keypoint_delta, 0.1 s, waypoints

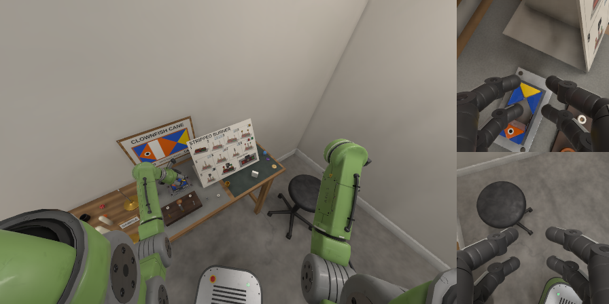R 435 531 302, 49 86 14, 28 -1 -96, 28, tips 18 -23 147, 18 22 146, -18 23 146, -18 -23 146. L -269 734 464, 31 85 44, 82 0 -57, 26, tips 18 21 147, 18 -21 147, -18 -18 147, -18 18 147. Base. Camera 832, 0 75 67, 100 0 0

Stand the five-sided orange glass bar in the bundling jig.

R500500500499500504501500496t500499500i500500500m500500500r500500500 L479487482503500506469500511t500510500i500490500m500487500r500513500 B500500499
